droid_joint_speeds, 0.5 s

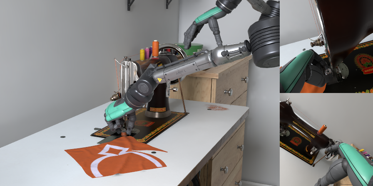R joints 121 14 -76 93 68 -98 75, 546 56 243, 0 0 -100, 100 0 0, 96, tips 15 -12 123, 21 106 124, 4 106 125, -13 107 122, -28 104 102. L joints -53 124 45 73 132 -26 8, 694 348 14, 5 -41 -91, -99 -11 0, 7, tips 16 -31 124, 16 -60 126, 7 -45 63, -10 -43 56, -22 -42 51. Torso joints 122. Camera 126 1478 399, 41 -89 -21, -91 -42 1

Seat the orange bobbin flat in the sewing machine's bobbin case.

[0.00, 0.00, 0.00, 0.00, 0.00, 0.00, 0.00, 0.00, 0.000, 0.000, 0.000, 0.000, 0.000, 0.000, 0.000, 0.000, 0.000, 0.000, 0.000, 0.000, 0.000, 0.000, 0.000, 0.00, 0.00, 0.00, 0.00, 0.00, 0.00, 0.00, 1.00, 0.000, 0.000, 0.000, 0.000, 0.000, 0.000, 0.000, 0.002, 0.003, 0.000, 0.000, 0.000, 0.001, 0.000, 0.003, 0.000]
